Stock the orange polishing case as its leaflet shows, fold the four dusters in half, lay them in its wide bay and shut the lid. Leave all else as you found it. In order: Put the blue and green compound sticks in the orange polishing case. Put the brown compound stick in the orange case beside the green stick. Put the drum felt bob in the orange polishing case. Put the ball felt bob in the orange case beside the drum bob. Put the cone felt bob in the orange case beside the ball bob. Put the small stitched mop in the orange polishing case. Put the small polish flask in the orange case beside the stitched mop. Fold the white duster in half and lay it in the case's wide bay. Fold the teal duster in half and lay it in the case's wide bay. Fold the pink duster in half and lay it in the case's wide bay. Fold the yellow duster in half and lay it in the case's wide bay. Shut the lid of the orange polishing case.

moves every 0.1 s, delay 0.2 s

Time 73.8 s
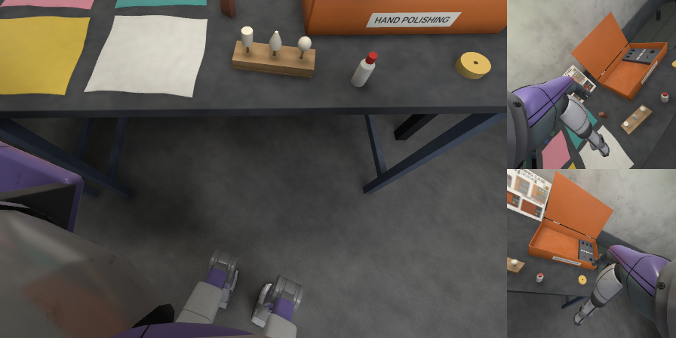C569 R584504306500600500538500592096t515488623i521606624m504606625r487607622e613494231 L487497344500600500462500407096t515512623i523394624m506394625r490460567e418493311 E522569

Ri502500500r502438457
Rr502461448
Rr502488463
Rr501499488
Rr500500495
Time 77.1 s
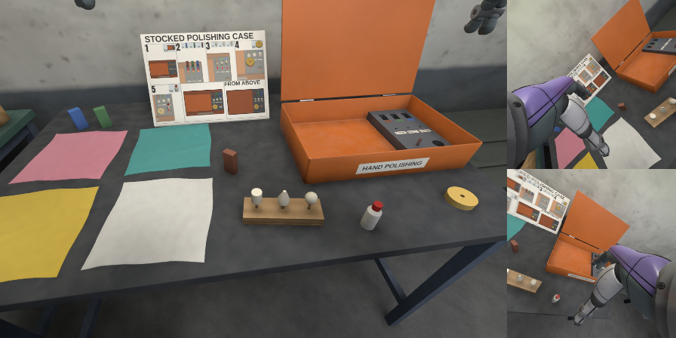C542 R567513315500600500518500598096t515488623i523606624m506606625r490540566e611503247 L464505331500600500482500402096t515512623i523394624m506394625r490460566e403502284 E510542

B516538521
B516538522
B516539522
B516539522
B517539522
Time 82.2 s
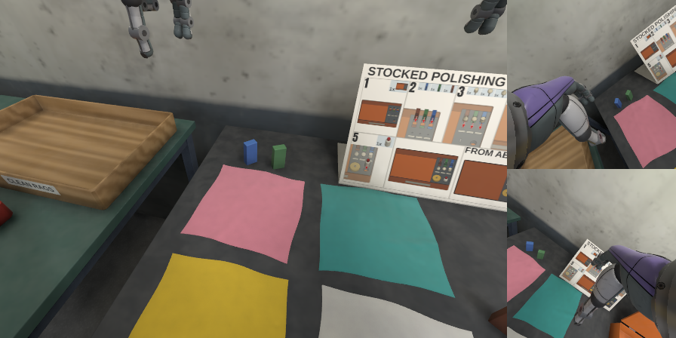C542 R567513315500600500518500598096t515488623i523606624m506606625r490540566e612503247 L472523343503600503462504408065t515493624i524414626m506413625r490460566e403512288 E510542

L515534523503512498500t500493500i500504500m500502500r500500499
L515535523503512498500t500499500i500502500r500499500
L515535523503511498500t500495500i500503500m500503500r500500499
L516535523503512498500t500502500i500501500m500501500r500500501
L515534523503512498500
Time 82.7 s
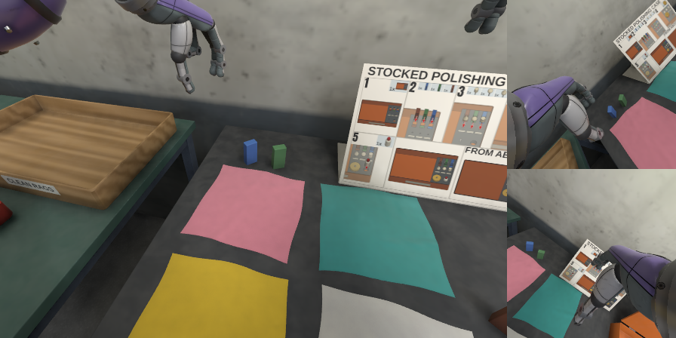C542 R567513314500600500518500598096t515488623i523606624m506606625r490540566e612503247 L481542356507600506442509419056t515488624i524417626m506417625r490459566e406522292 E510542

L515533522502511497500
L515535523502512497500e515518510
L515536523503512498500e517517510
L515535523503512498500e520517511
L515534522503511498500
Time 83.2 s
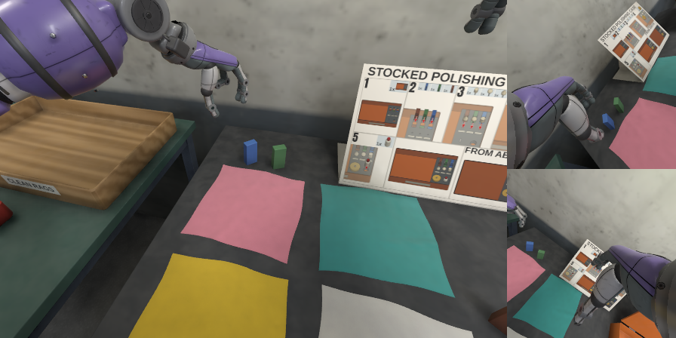C542 R567513315500600500518500598096t515488623i523606624m506606625r490540566e612503247 L490562369513599508426515435057t515489624i524417626m506417625r490460567e414532298 E510542

L515533522503512498500
L514530521503512499500
L512528519503509499500
L510522515502506499500
L505512508
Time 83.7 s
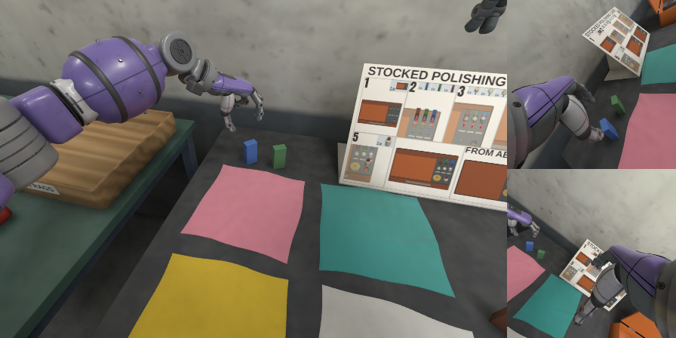C542 R567513314500600500518500598096t515488623i523606624m506606625r490540566e612503247 L498578380518598509414520452057t515489624i524417626m506417625r490460567e429542304 E510542

L502504502501501500500
hold
hold
L499505500t500497500i500502500m500503500
L499511500t500495500i500505500m500505500
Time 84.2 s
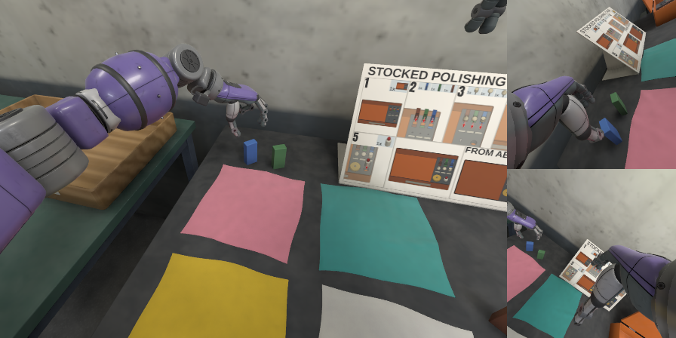C542 R567513314500600500518500598096t515488623i523606624m506606625r490540566e612503247 L499582382519598509413521455057t515489624i524417626m506417625r490460567e433543305 E510542

L499516500500499500500
L500518500t500491499i500504499m500504499r500500499
L500519500500499500500t500499500i500501500m500501500
L500519500500499500500
L500517501
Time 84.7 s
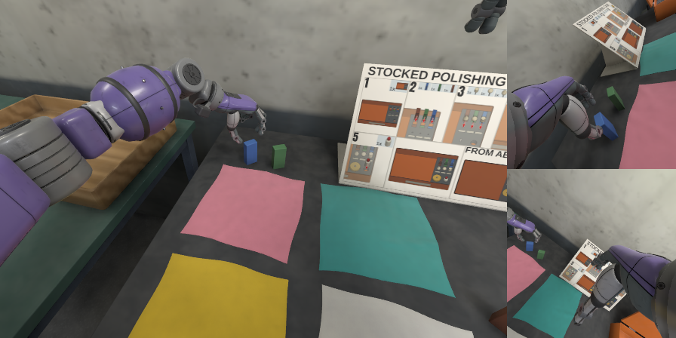C542 R567513314500600500518500598096t515488623i523606624m506606625r490540566e612503247 L499590382519598510414521454043t515481624i524423625m506423625r490460566e434548304 E510542

L500513500500499501500
L500507500
hold
hold
hold
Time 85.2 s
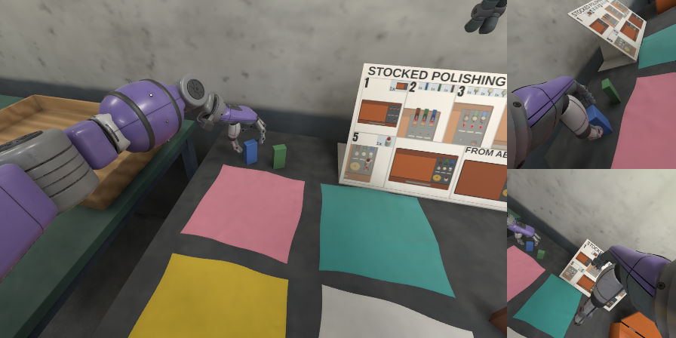C542 R567513314500600500518500598096t515488623i523606624m506606625r490540566e612503247 L499596382518598510414520453047t515484624i524422626m506422625r490460566e435550303 E510542

Lt500495500i500506500m500505500
hold
Li500506500m500505500
Lt500496500i500506500m500505500
Lt500496500i500506500m500505500
Lt500496500i500502500m500505500
Lt500499500i500503500m500501500
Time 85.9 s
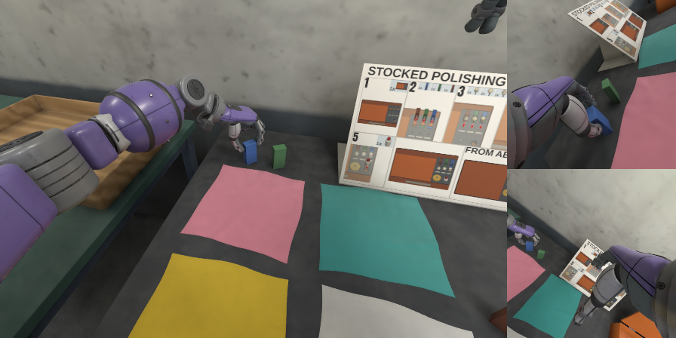C542 R567513314500600500518500598096t515488623i523606624m506606625r490540566e612503247 L499596382518598510414520453034t515479625i524430626m506430625r490460566e435550303 E510542

Lt500492499i499505499m500503499
Lt501485497i499509498m500506498r500500497
Lt502481495i499510497m500508497
Lr500500497
Lt502481495i498511497m500509497r500500497
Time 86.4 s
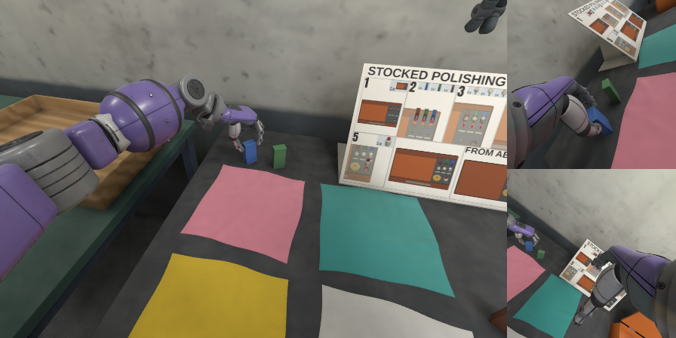C542 R567513314500600500518500598096t515488623i523606624m506606625r490540566e612503247 L499596382518598510414520453031t515477625i524432626m506431626r490460564e435550303 E510542

hold
Lr500500497
hold
L499494500r500499497
L499484499e494490501
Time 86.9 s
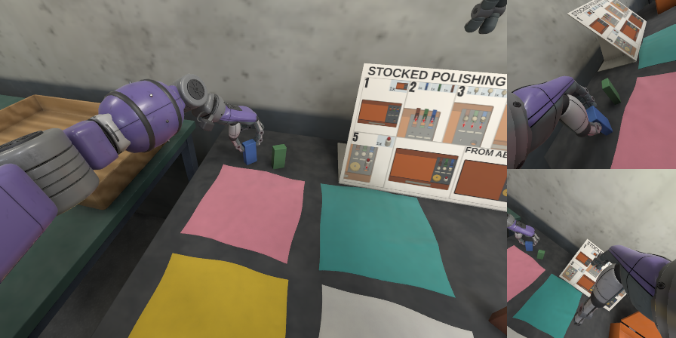C542 R567513314500600500518500598096t515488623i523606624m506606625r490540566e612503247 L499596382518598510414520453030t515477624i524432626m507432625r490460559e435550303 E510542

L498473497e489484500
L496468493500498499500r500499499
L492467487500495499500
L487470480500491500500
L484471474500488500500
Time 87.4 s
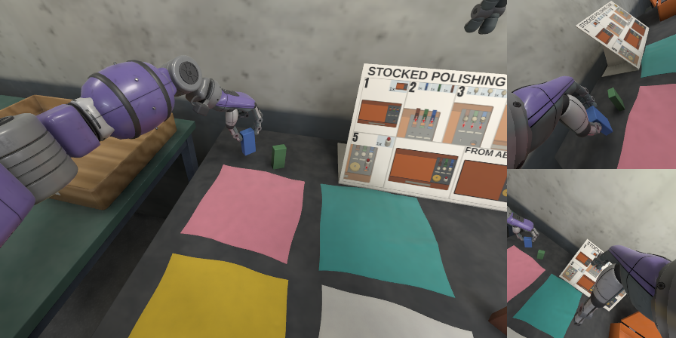C542 R567513315500600500518500598096t515488623i523606624m506606625r490540566e612503247 L497583379518598511416521450030t515477624i524432626m507432625r490458557e426544302 E510542

L483474470500487499500
L482476469499487499500
L482475469499488500500
L483478467499488500500
L486481465500487500500e475488480
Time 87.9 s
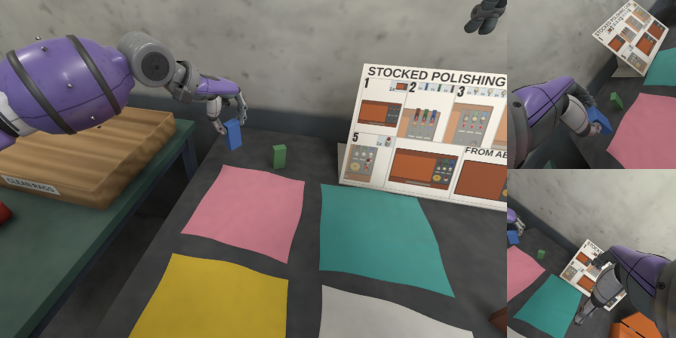C542 R567513315500600500518500598096t515488623i523606624m506606625r490540566e612503247 L487568363515598515430521431030t515477624i524432626m507432625r490458557e406536292 E510542

L488486462500486500500e477489480
L490491461499486500500
L491494458499485500500
L493496458499486500500
L493497457499485500500
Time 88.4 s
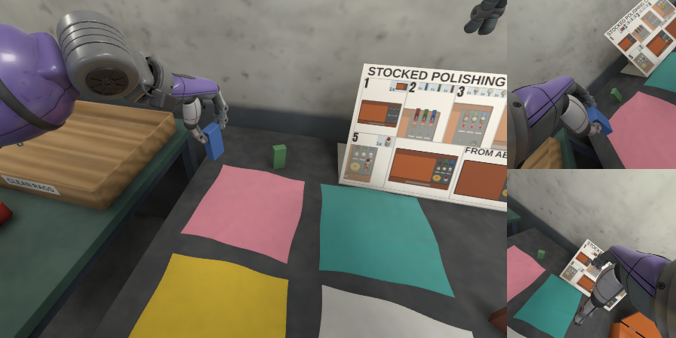C542 R567513315500600500518500598096t515488623i523606624m506606625r490540566e612503247 L480561343511598519451522416030t515477624i524432626m507432625r490458557e394532282 E510542

L493497460499485500500
L494497465499487500500
L496498474499491501500
L499500487e501496502
L500500495e502495501
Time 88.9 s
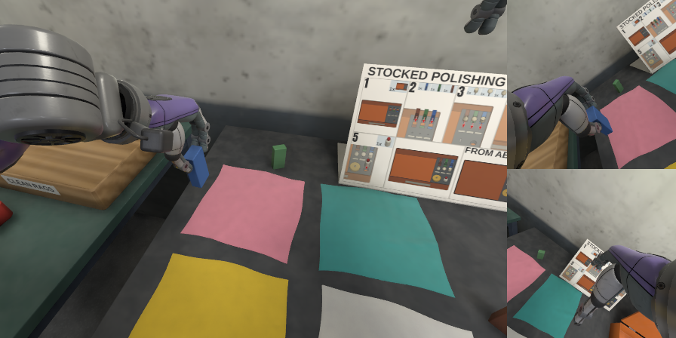C542 R567513315500600500518500598096t515488623i523606624m506606625r490540566e612503247 L476560323506597522473523406030t515477624i524432626m507432625r490458557e392531279 E510542

L500500499499500500500
hold
hold
R495507507500499499500t500505501i500491501m500494500
R489515514500498499500t500511501i500486501m500489500
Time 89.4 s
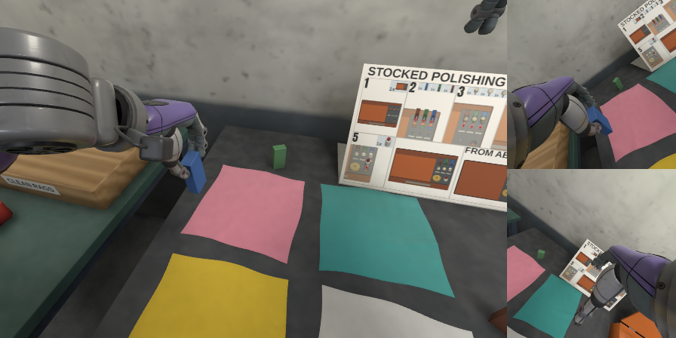C542 R567513315500600500518500598096t515488623i523606624m506606625r490540566e612503247 L476560322506598521474522406030t515477624i524432626m507432625r490458557e392530279 E510542

R485521519500497498500t500511501i501487500m500488500
R483524522500496498500t500512500i501489500m500488500
R481527524500495498500t500512500i500488500m500488500
R480528525500495498500t500512500i500489500m500488500
R479528526501495498500t500511500i500495500m501489500
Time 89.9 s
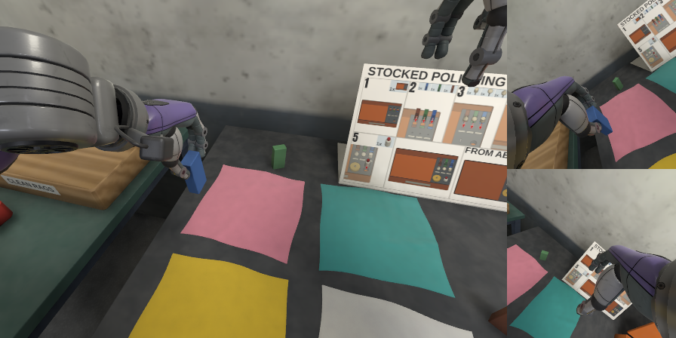C542 R559524325503600500511500599067t515505624i524585625m506588625r490540566e608506256 L476560322506598521474521406030t515477624i524432626m507432625r490458557e392530279 E510542

R480528526501495497500t500504500i500497500m501495500
R481527525501495497500t500503500m500497500
R480528525501495498500i500498500m500498500
R480528525501496498500t500509499i500495499m500495499r500500498
R480527525500496498500t500501500i500499500m500499500r500500499
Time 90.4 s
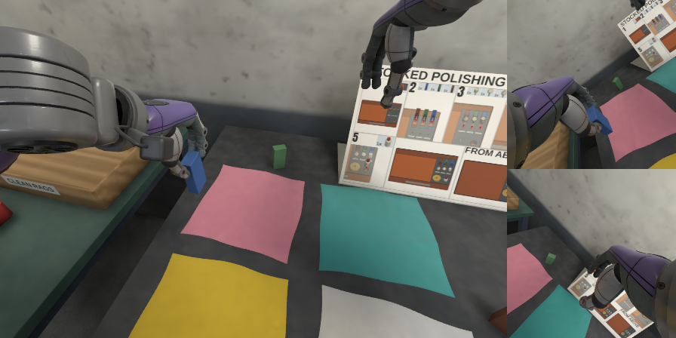C542 R548540339508600501502499600048t515515624i524578625m506578625r490540566e600511267 L476560322506598521474521406030t515477624i524432626m507432625r490458557e392530279 E510542

R479528525500495498500t500499500i500501500m500501500r500500501
R480528525501495497500r500500501
R480528526501495497500
R480528526501495498500i500501500
R480528525501495498500
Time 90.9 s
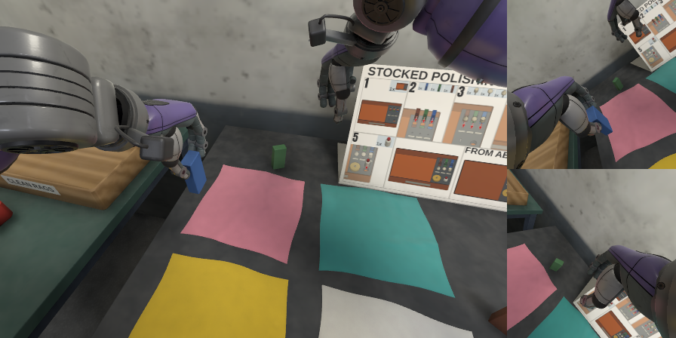C542 R537555353513599501493500600046t515516624i524577625m507577625r490540566e588517278 L476560322506598521474521406030t515477624i524432626m507432625r490458557e392530279 E510542

R480527525501495498500
R480527525501495498500
R480528525501495497500
R481526524501496497500
R482525523501496498500
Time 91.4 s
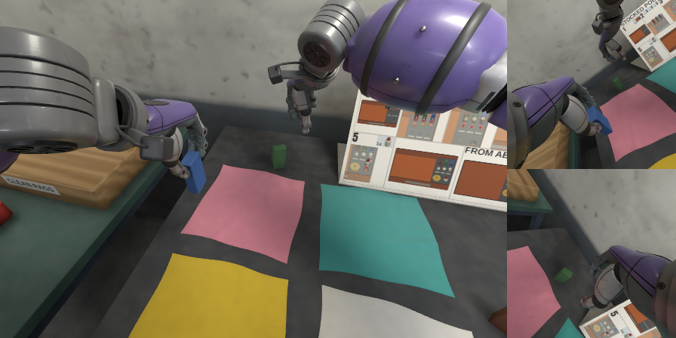C542 R526570367517598503484500599047t515516624i524578625m507577625r490540566e573525286 L476560322506598521474521406030t515477624i524432626m507432625r490458557e392530279 E510542

R484522520501496498500
R488516516501497499500
R493509509
hold
R500500501
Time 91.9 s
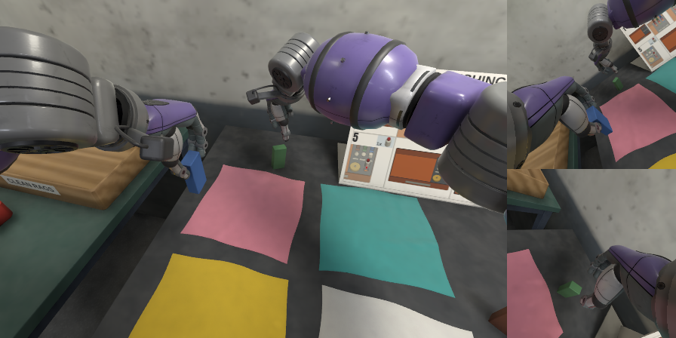C542 R519581377520598504478500598047t515516624i524578625m507577625r490540566e559531290 L476560322506598521474521406030t515477624i524432626m507432625r490458557e392530279 E510542

hold
hold
R500506500t500503500i500498500m500497500
R500513500t500505500i500495500m500495500
R500518500500499499500t500505500m500495500
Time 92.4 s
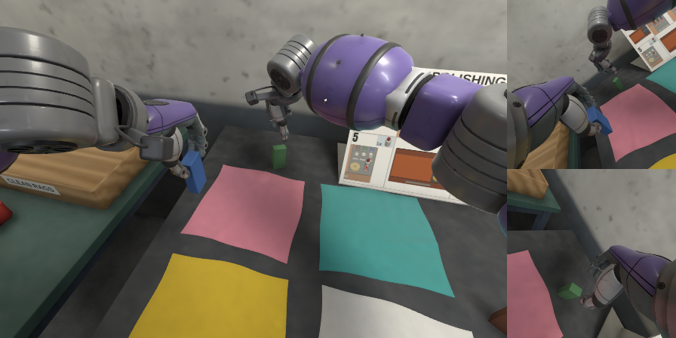C542 R519582377520598505478500598046t515516624i524577625m507577625r490540566e559531290 L476560322506598521474522406030t515477624i524432626m507432625r490458557e392530279 E510542

R500520500t500504500i500496500m500495500 Li500510498m499509497r500499499
R500521499500499500500t500504500i500496500
R500521499t500507499m500497499r500500499
R500518500500499500500t500501500i500499500m500499500r501500500
R499514500t500505499i500498499m500497499r500500499
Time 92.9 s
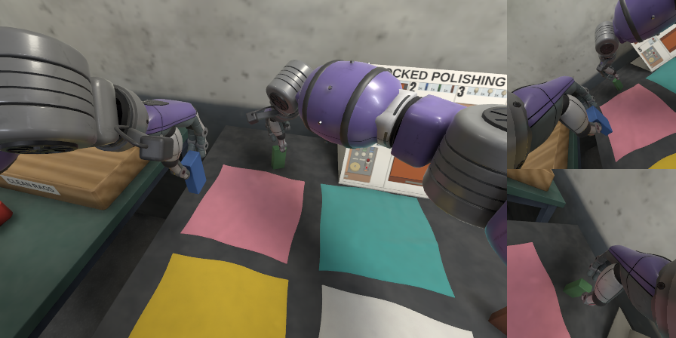C542 R519593377521598505477500597031t515524624i524570625m506570625r490540566e558537290 L476560322506598521474521406030t515477624i525432626m506432625r490457556e392530279 E510542

R500508500t500498500i500500501m500501500r500500501
Ri500500501m500501501
Rt500497501m500502501
hold
Rt500502501i500495500m500497500
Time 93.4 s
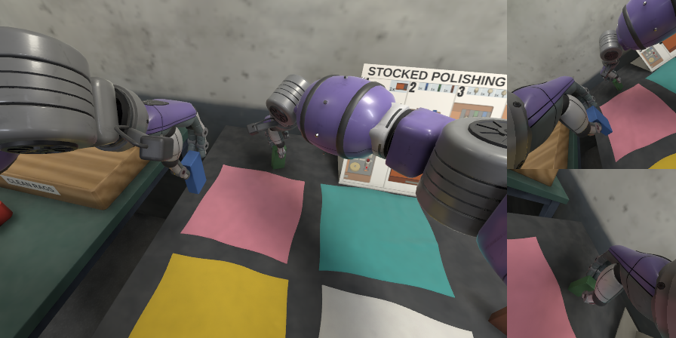C542 R519596377521598505476500597031t515523624i524570626m506570625r490540567e558539290 L476560322506598521474521406030t515477624i525432626m506432625r490457556e392530279 E510542

R500500500t500505500i500493500m500495500
Rt500506500i500493500m500495500
Rt500506500i500493500m500495500
Rt500505500i500493500m500495500
Rt500500499i500498499m500495500
Rm500494500
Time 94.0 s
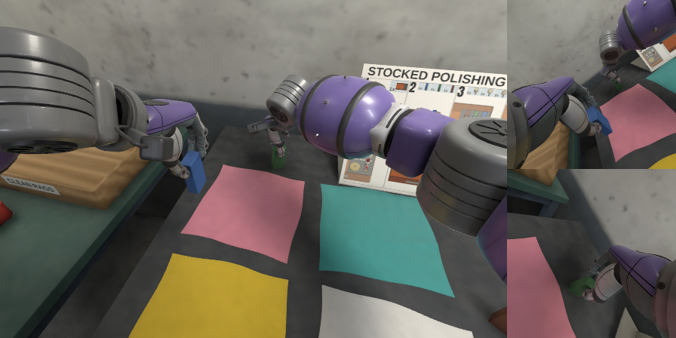C542 R519596377521598505476500597018t515529625i524562626m506563626r490540567e558539290 L476560322506598521474521406030t515477624i525432626m506432625r490457556e392530279 E510542

Rt500507498i499494498m500499499r500500499
Rt501515497i499491498m500498498r500500497
Rt502521495i498489498m499495497
Rt502520494i498489497m499492496r500500497
Ri497488496m499491496r500500497
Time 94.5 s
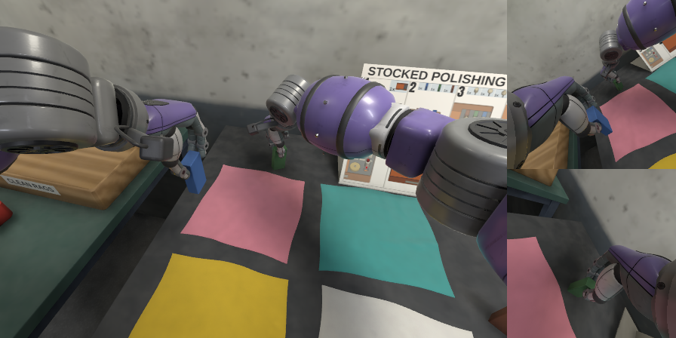C542 R519597377521598505476500597016t514530624i525559626m507561625r490540565e558539290 L476560322506598521474521406030t515477624i525432626m506432625r490457556e392530279 E510542

Rt503519494r500500497
Rr500500497 Lt503481495
hold
R500498500r500501497
R500489499
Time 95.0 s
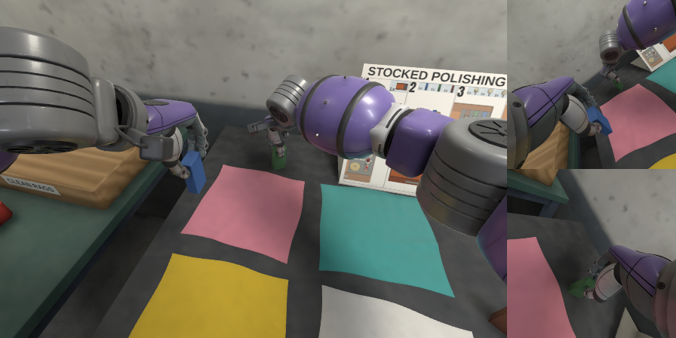C542 R519596377521598505476500597015t514530624i524559626m506561625r490540560e558539290 L476560322506598521474521406030t516477624i525432626m506432625r490457556e392530279 E510542

R501478498
R502471494500499500500r500501498
R503467489500497500500
R506468480500495500500
R509471472499492500500
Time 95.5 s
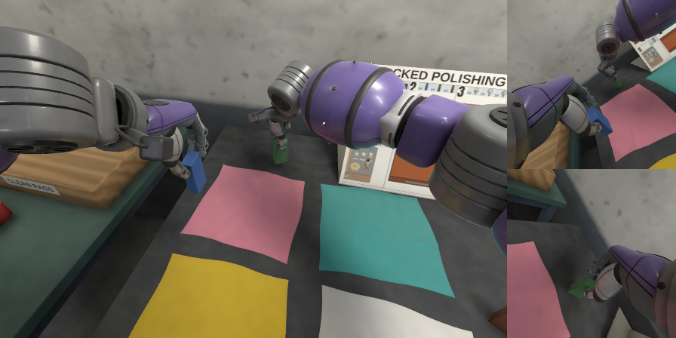C542 R519587375521598505475500597015t514530625i524559626m506561625r490542557e563533289 L476560322506598521474521406030t516477624i525432626m506432625r490457556e392530279 E510542

R511474467499491500500
R511474465499491501500
R511476464499491501500
R512477464499490500500 Li498511497m500508497
R515478465499490500500
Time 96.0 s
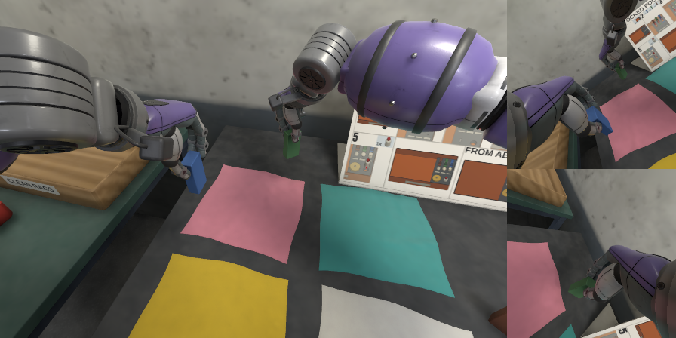C542 R524572359519598509461499592015t514530625i524559626m506561625r490542556e584525281 L476560322506598521474521406030t516477624i525432626m506432625r490457556e392530279 E510542

R518481466499490500500
R523486467499489500500
R527490469499488500500
R531493469499488500500e533497467
R531495471499489500500e530499466
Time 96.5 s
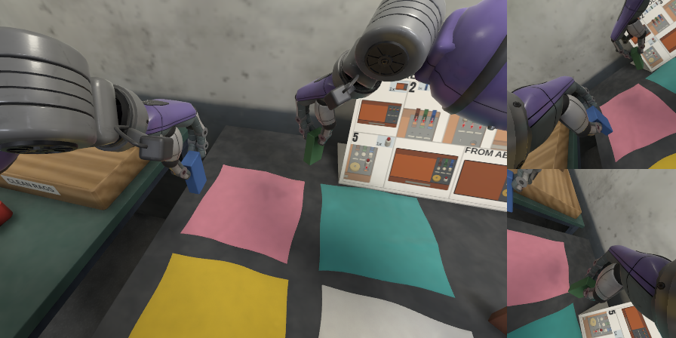C542 R534562340517598512443499582015t514530625i524559626m506561625r490542556e602522268 L476560322506598521474521406030t516477624i525432626m506432625r490457556e392530279 E510542

R525496478499491500500
R514498486499493500500e512484480 Le499500500
R507499493e504468485
R505499498e501475490
Re500492497
